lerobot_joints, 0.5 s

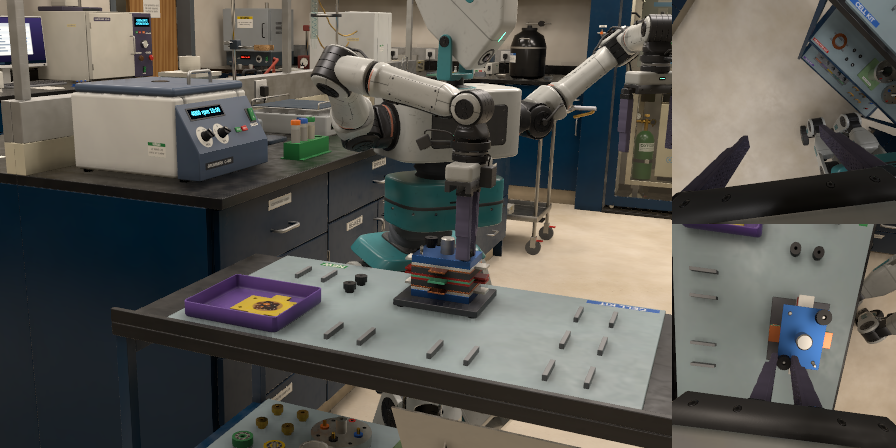R joints 124 33 -130 78 -58 78 172, 541 -253 122, 1 0 -100, -64 77 0, 24. L joints -1 124 25 110 130 -96 31, 336 355 256, 0 0 -100, 0 -100 0, 128. Torso joints 264. Base. Camera 1742 -1033 521, -89 39 -24, 40 92 1
{"right_j1.pos": 124.4, "right_j2.pos": 32.6, "right_j3.pos": -130.4, "right_j4.pos": 78.2, "right_j5.pos": -57.5, "right_j6.pos": 78.3, "right_j7.pos": 172.1, "right_grip.pos": 18, "left_j1.pos": -1.3, "left_j2.pos": 124.3, "left_j3.pos": 24.6, "left_j4.pos": 110.2, "left_j5.pos": 130.0, "left_j6.pos": -96.3, "left_j7.pos": 30.5, "left_grip.pos": 100, "t1.pos": 263.8, "forward.pos": 0.0, "left.pos": 0.0, "turn_left.pos": 0.0}

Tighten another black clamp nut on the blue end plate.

{"right_j1.pos": 124.4, "right_j2.pos": 32.6, "right_j3.pos": -130.5, "right_j4.pos": 78.3, "right_j5.pos": -57.5, "right_j6.pos": 78.1, "right_j7.pos": 172.3, "right_grip.pos": 26, "left_j1.pos": -1.4, "left_j2.pos": 124.2, "left_j3.pos": 24.6, "left_j4.pos": 110.2, "left_j5.pos": 130.0, "left_j6.pos": -96.2, "left_j7.pos": 30.5, "left_grip.pos": 100, "t1.pos": 263.7, "forward.pos": -0.1, "left.pos": 0.0, "turn_left.pos": 0.0}
